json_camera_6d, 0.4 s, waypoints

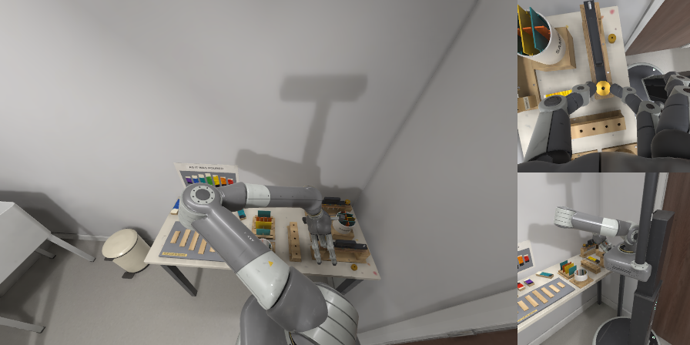R 311 300 793, 44 74 50, -28 65 -71, 23, tips 0 -25 176, 30 107 170, 0 21 178, -30 107 170. Base. Camera 923, 0 -74 -67
{"arm": {"position": [0.311, 0.300, 0.793], "rotation": [0.854, -0.175, -0.489, -0.276, 0.646, -0.712], "gripper": 0.023, "thumb": [0.000, -0.025, 0.176], "index": [0.030, 0.107, 0.170], "middle": [0.000, 0.021, 0.178], "ring": [-0.030, 0.107, 0.170]}, "base": [0.000, 0.000, 0.000]}

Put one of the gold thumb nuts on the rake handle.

{"arm": {"position": [0.311, 0.308, 0.801], "rotation": [0.854, -0.175, -0.490, -0.276, 0.646, -0.712], "gripper": 0.008, "thumb": [0.000, -0.021, 0.175], "index": [0.030, 0.107, 0.170], "middle": [0.000, 0.016, 0.176], "ring": [-0.030, 0.106, 0.171]}, "base": [0.000, 0.000, 0.000]}
